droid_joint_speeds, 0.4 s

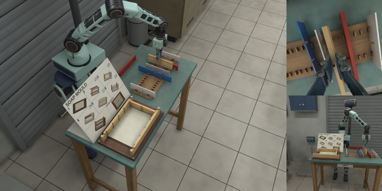R joints -25 42 32 96 -27 50 60, 380 391 110, -1 0 -100, -14 99 0, 11. Torso joints 388. Base. Camera 1171 -824 1395, -40 52 -76, 80 60 -1

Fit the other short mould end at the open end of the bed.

[0.41, -0.41, -0.11, 0.37, 0.29, -0.07, 0.15, 1.00, 0.000, 0.000, 0.000, 0.000]
